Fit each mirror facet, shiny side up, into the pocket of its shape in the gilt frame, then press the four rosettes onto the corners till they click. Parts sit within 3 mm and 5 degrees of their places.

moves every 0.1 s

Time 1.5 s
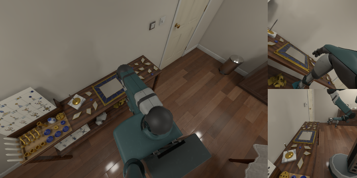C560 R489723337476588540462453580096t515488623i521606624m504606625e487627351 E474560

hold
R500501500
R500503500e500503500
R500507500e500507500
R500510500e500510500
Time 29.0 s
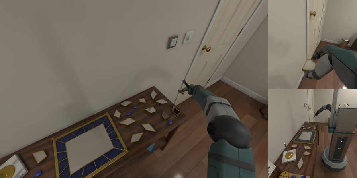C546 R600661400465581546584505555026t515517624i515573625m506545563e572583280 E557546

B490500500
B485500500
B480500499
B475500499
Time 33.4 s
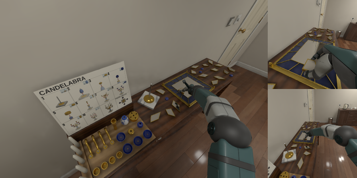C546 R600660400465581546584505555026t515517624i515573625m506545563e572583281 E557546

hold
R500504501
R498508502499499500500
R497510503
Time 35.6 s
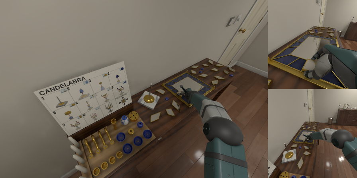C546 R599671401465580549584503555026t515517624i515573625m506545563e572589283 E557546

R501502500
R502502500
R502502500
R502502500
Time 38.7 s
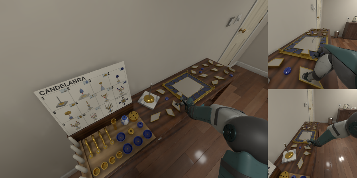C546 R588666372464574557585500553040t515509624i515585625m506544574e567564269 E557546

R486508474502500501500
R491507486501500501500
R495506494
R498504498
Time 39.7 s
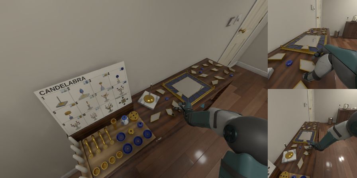C546 R584669368464573558585500553040t515509624i515585625m506544574e566562269 E557546

R500510513500499500500
R500512511t500504500i500495500
R500511506
R501509502t500504500i500495500
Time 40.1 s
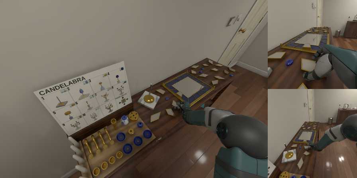C546 R584674371463573558584500553035t516512624i515580625m506544574e566567272 E557546

R501505500t500504500i500495500
Ri500495500
Rt500503500i500495500
Rt500504500i500495500
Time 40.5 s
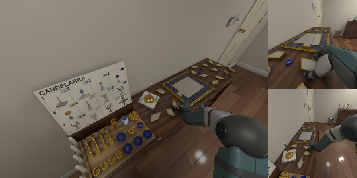C546 R584675372463573558585500553028t515516624i515575625m506544574e567568273 E557546

Rt500504500i500495500
Rt500499500i500499500
Rt500503499i501496499
Rt500508499i501492499m500500497
R500499500499499499500t501511498i501490498
R500499501496497497500m500500497
R499498501493495495500t501511498i501489498m500500497
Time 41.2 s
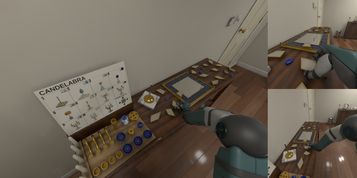C546 R584675372464574557584500554026t515517624i515573625m506544571e567568273 E557546

R499498502490492493500m500500497
R500498502489490491500m500500497
R500498502489489491500m500500497
R499498502490489491500
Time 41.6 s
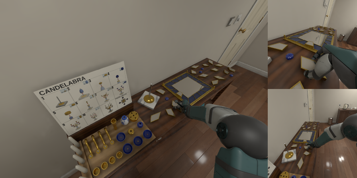C546 R584675372467586538575499566026t516517624i515573625m506544567e566567272 E557546

R499498503490488491500t500511499m500500497
R499498503491487490500
R498498502492486490500m500500497
R498498501492487491500
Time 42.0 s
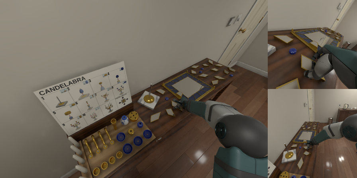C546 R584675372474594522563499578026t515517624i515573625m506544565e566568273 E557546

R499496502493488491500
R498490501496490493500m500501499
R496483499497493495500
R490478493499496498500
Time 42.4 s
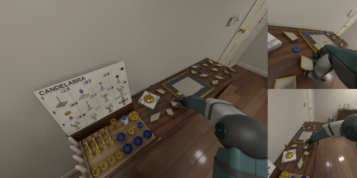C546 R584672372482598510549500587026t515517624i515573625m506544563e565566272 E557546

R481477487500499501500
R471480479501500503500
R463484475502500504500
R459487472502500505500
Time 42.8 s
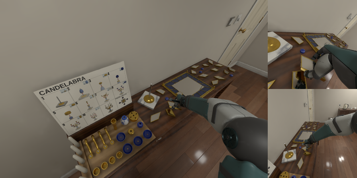C546 R572662364479597511547500588026t515517624i515573625m506545563e559556264 E557546

R458488471501500505500
R457488471501499505500
R456488471501499505500
R456488471501498505500
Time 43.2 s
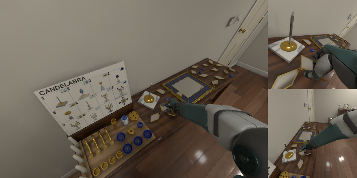C546 R554657352472595514546501589026t515517624i515573625m506545563e553547254 E557546

R456488471501498505500
R456488471501498506500
R455488471500497506500
R455488472500496506500
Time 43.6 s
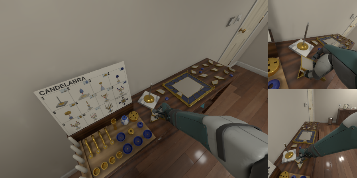C546 R536652339465592514543502590026t515517624i515573625m506545563e547541243 E557546

R457489473500496505500
R463493476500497505500
R471498482500497504500
R481501490
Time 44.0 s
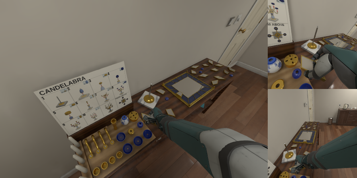C546 R522649330459590513539504592026t515517624i515573625m506545563e544538235 E557546

R490503495t502511498
hold
hold
R499500500500500500500
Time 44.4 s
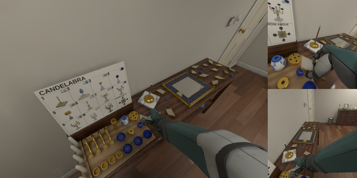C546 R518650328457590513538505593026t516517624i515573625m506545563e543538235 E557546

hold
hold
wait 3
B503500499
B508500500
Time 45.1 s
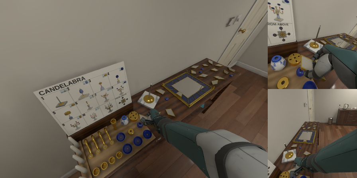C546 R518650328457590513537505593026t516517624i515573625m506545563e544538235 E557546

B513500500
R500499500 B517500500
B521500501
R500500500 B525500501
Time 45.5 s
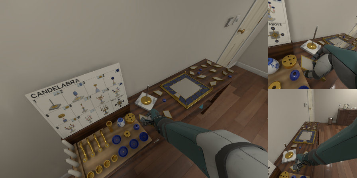C546 R518650328457590513537505593026t516517624i515573625m506545563e542538234 E557546

B529500501
B533500501
B537500501
B540500501
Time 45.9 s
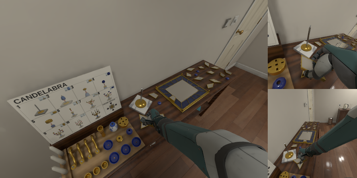C546 R518650328457590513537505593026t516517624i515573625m506545563e541538234 E557546

B544500501
B548500502
B551500502
B554500502
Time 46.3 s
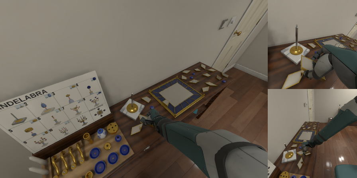C546 R518650328457590513537505593026t516517624i515573625m506545563e543538235 E557546

B557500501
B560500501
B562500502
B565500502
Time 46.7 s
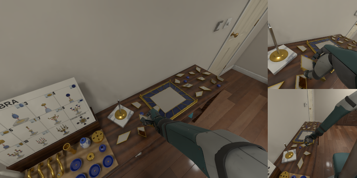C546 R518650328457590513537505593026t516517624i515573625m506545563e540538233 E557546

B567500502
B569500502
B571500502
B572500502
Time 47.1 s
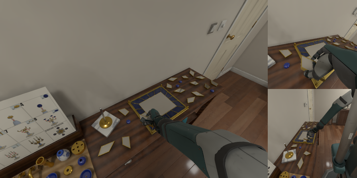C546 R518650328457590513537505593026t516517624i515573625m506545563e540538233 E557546

B573500502
B574500503
B575500503
B576500502
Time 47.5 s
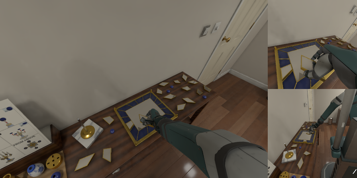C546 R518650328457590513537505593026t516517624i515573625m506545563e540538233 E557546

B576500502
B576501502
B576501502
B576500501
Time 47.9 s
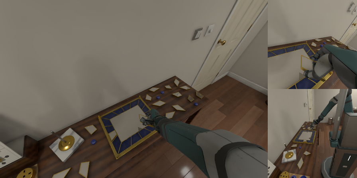C546 R518650328457590513537505593026t516517624i515573625m506545563e543538235 E557546

B575500500
B574500502
Rt500511499 B573500502
B572500502
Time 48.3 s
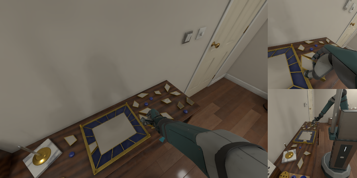C546 R518650328457590513537505593026t516517624i515573625m506545563e540538233 E557546

B570500502
B568500502
B566500502
B564501502
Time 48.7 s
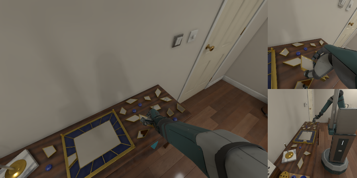C546 R518650328457590513537505593026t515517624i515573625m506545563e543538235 E557546

B562501502
B559500500
B556500499
B553500501
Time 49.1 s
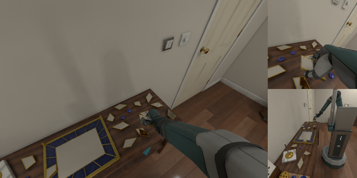C546 R518650328457589513537505593026t515517624i515573625m506545563e541538233 E557546

B549500502
B546500502
B543500502
B539500501
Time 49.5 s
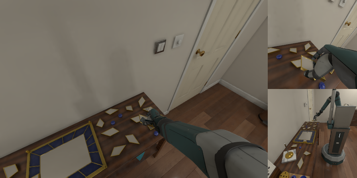C546 R518650328457589512537505593026t515517624i515573625m506545563e543538235 E557546

B535500501
B531500501
B527500501
B524500500
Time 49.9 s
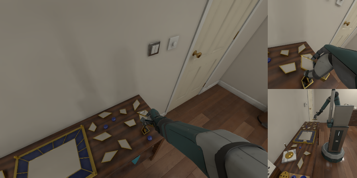C546 R518650328457589512537505593026t515517624i515573625m506545563e542538234 E557546

B520500500
B515500500
B510500500
B506500500
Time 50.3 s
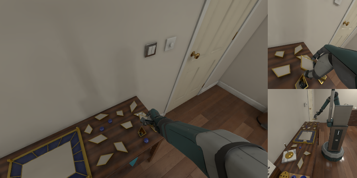C546 R518650328457589512537505593026t515517624i515573625m506545563e543538235 E557546

B503500501
B501500507
B500500517
B500500529
